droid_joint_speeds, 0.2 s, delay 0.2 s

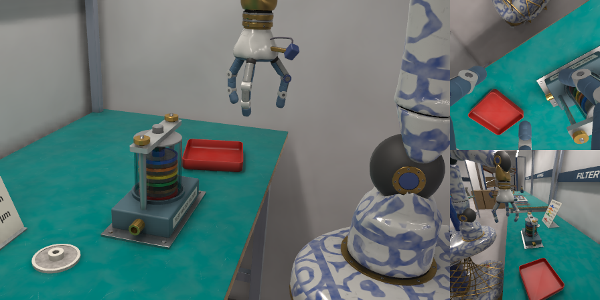R joints 19 -5 -26 110 -2 75 -55, 286 -242 237, -1 0 -100, 98 19 -1, 94, tips 0 -59 147, 46 26 147, -46 26 147. Torso joints 421. Base. Camera 393 639 475, -6 -93 -36, -100 4 5

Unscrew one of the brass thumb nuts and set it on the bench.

[-0.07, 0.30, 0.06, -0.33, 0.08, 0.06, 2.25, 0.56, 0.000, 0.025, 0.000, -0.031, -0.018, 0.000, 0.034, -0.018, 0.000, 0.000, 0.000, 0.000, 0.00]
